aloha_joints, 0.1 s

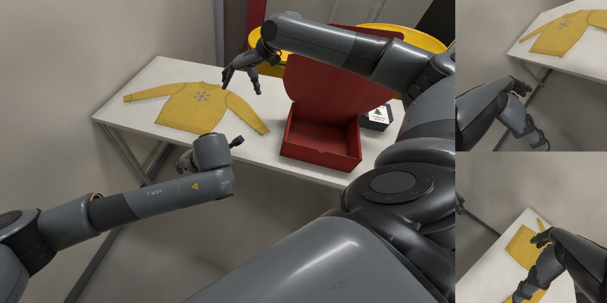R joints 44 84 -43 97 104 -54 -24, 611 -359 246, 1 0 -100, 75 67 1, 96, tips 17 -13 122, 29 106 123, 6 107 125, -18 107 121. L joints 60 15 -82 105 33 -104 118, 437 -118 121, -10 -5 -99, -93 -34 11, 96, tips 17 13 122, 29 -106 123, 6 -107 125, -18 -107 121. Torso joints 713. Base. Head -29 53. Camera 116 -36 660, 53 -29 -80, -48 -88 0
[1.053, 0.259, -1.427, 1.833, 0.570, -1.808, 2.063, 1.00, 0.017, 0.013, 0.122, 0.029, -0.106, 0.123, 0.006, -0.107, 0.125, -0.018, -0.107, 0.121, 0.773, 1.459, -0.747, 1.686, 1.807, -0.942, -0.413, 1.00, 0.017, -0.013, 0.122, 0.029, 0.106, 0.123, 0.006, 0.107, 0.125, -0.018, 0.107, 0.121, 0.713, 0.000, 0.000, 0.000, -0.498, 0.920]

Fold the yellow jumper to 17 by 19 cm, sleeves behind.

[1.097, 0.240, -1.501, 1.817, 0.546, -1.812, 2.121, 1.00, 0.017, 0.013, 0.122, 0.029, -0.106, 0.123, 0.006, -0.107, 0.125, -0.018, -0.107, 0.121, 0.773, 1.458, -0.748, 1.686, 1.807, -0.941, -0.413, 1.00, 0.017, -0.013, 0.122, 0.029, 0.106, 0.124, 0.006, 0.107, 0.125, -0.018, 0.107, 0.121, 0.714, 0.000, 0.000, 0.000, -0.498, 0.920]
